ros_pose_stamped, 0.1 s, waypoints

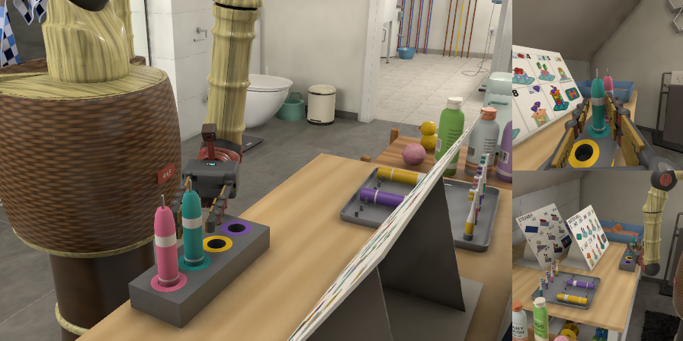R 424 -246 903, 35 -94 0, -94 -35 1, 35. Base. Camera 783 -811 1262, -39 84 -39, 91 42 0
pose: {position: {x: 0.4240, y: -0.2458, z: 0.9035}, orientation: {x: 0.583, y: -0.400, z: 0.578, w: 0.408}}
gripper: {position: 0.0352}
base: {forward: 0.0000, left: 0.0000, turn_left: 0.000}

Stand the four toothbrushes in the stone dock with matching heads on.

pose: {position: {x: 0.4235, y: -0.2463, z: 0.9044}, orientation: {x: 0.584, y: -0.401, z: 0.577, w: 0.407}}
gripper: {position: 0.0414}
base: {forward: 0.0006, left: 0.0006, turn_left: 0.000}
